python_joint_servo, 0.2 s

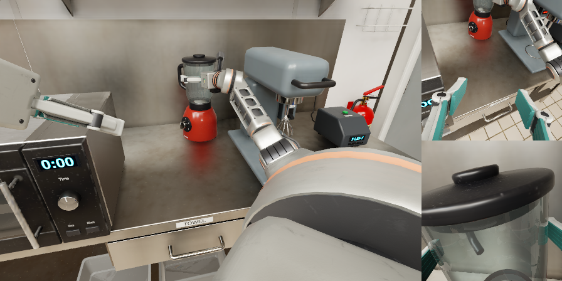R joints 42 57 10 61 -146 40 -18, 679 -909 1189, 87 -48 -11, -48 -88 0, 144. L joints 94 -3 -60 96 -126 80 -2, 432 -258 1268, 16 -80 -57, -98 -19 -1, 78. Torso joints 297. Camera 94 -77 1412, 47 -75 -47, -85 -53 0
right.servo_j([0.728, 0.996, 0.182, 1.066, -2.555, 0.696, -0.318])
right.gripper.move(0.144)
left.servo_j([1.646, -0.050, -1.043, 1.667, -2.196, 1.399, -0.042])
left.gripper.move(0.078)
torso.move(0.297)

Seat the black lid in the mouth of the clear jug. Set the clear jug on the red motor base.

right.servo_j([0.648, 1.007, 0.230, 1.143, -2.581, 0.722, -0.271])
left.servo_j([1.647, -0.050, -1.043, 1.668, -2.197, 1.400, -0.041])
